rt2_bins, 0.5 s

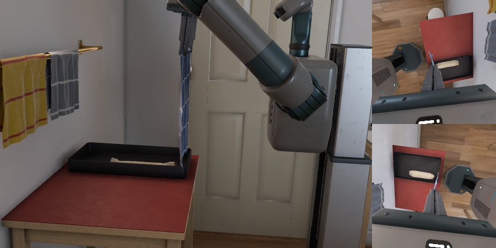R 422 -65 461, 8 0 -100, -100 0 -8, 2. L 422 91 461, 9 0 -100, 100 -1 9, 2. Base. Camera 275 1408 539, 10 -97 -23, -99 -11 3

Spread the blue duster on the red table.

0 110 189 108 127 141 128 255 110 189 108 128 141 128 254 128 128 128
